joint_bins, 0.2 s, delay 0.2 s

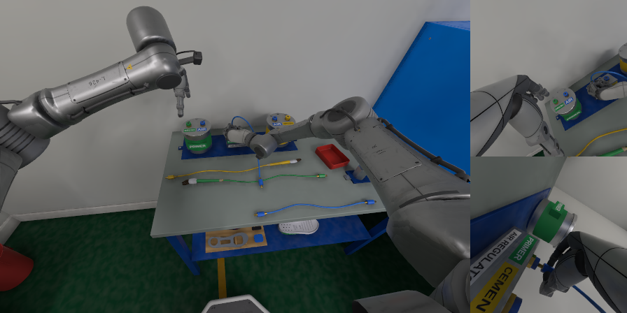R joints 79 34 -121 57 -75 -40 105, 852 -91 114, 99 0 -13, 0 100 2, 1, tips 18 39 121, 19 65 123, 7 48 68, -11 46 60. L joints 77 43 -54 110 55 -97 74, 686 85 350, 0 0 -100, -100 0 0, 104, tips 9 10 133, 25 -112 135, 6 -113 135, -11 -113 131. Torso joints 761. Base. Camera 138 -11 641, 69 -9 -71, -13 -99 0

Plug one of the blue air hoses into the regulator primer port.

128 128 128 128 128 128 128 0 128 128 128 128 128 128 128 128 128 128 128 128 128 128 128 128 128 128 128 255 128 128 128 128 128 128 128 128 128 128 128 128 128 128 128 128
